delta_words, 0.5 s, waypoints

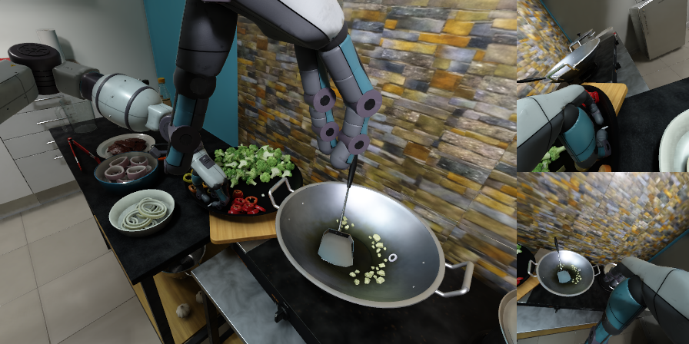R 6 114 202, 0 100 0, 97 0 23, 119, tips 21 -14 152, 30 130 154, 6 130 155. L -124 543 605, 1 100 -1, -86 2 50, 3, tips 24 -41 133, 27 -75 135, 9 -54 93. Camera 563, 2 57 82, 100 -3 0

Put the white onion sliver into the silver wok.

R right 0 L down 4 tipaway 0 close 3t500495500i500504501m500500500
